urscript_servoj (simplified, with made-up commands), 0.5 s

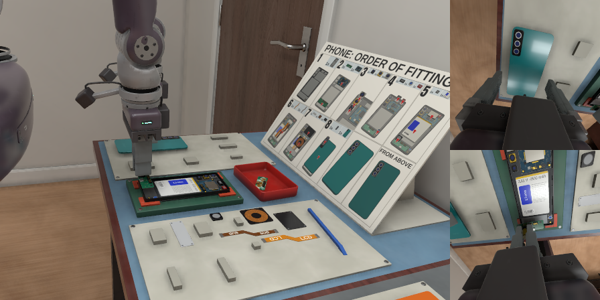R joints -35 40 0 131 30 6 5, 323 7 51, 3 8 -100, 0 -100 -8, 9. L joints 4 27 26 114 0 13 -4, 374 214 43, 0 0 -100, 1 -100 0, 94. Torso joints 696. Base. Camera 194 -640 362, 38 84 -38, 92 -38 8
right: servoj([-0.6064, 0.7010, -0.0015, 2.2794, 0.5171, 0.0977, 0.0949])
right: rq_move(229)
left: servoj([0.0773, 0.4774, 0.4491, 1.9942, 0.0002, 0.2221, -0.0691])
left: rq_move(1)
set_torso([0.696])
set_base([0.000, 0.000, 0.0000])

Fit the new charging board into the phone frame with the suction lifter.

right: servoj([-0.6061, 0.7417, -0.0075, 2.2149, 0.0093, 0.1868, 0.6027])
right: rq_move(254)
left: servoj([0.0777, 0.4748, 0.4479, 1.9957, 0.0017, 0.2244, -0.0709])
left: rq_move(0)
